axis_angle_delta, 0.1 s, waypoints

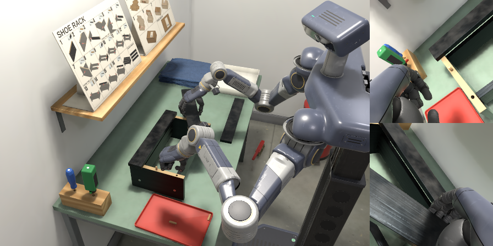R 534 -172 202, 0 0 -100, 90 43 0, 53, tips 16 13 125, 22 81 125, 4 82 125, -12 82 121, -28 77 109. L 487 210 224, -3 1 -100, -99 10 3, 7, tips 17 -31 107, 18 -63 108, 6 -44 74, -10 -40 66, -21 -39 59. Base. Camera 185 983 1093, 25 -75 -62, -95 -32 0

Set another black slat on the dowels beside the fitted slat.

right position: 1.3 4.8 0.1; rotation: 0.00 0.00 -1.00 9.1; gripper: 3.9; thumb: 0.4 5.3 -2.1; index: -0.1 -3.1 -0.7; middle: 0.1 -1.8 -0.4; ring: 0.0 -0.8 -0.1; little: 0.0 0.1 0.0
left position: 0.0 0.0 0.0; rotation: 0.91 -0.33 0.24 0.6; gripper: 0.7; index: 0.0 0.0 0.0; middle: 0.0 0.0 0.0; ring: 0.0 0.0 0.0; little: 0.0 0.0 0.0
base: 0.0 0.1 0.0
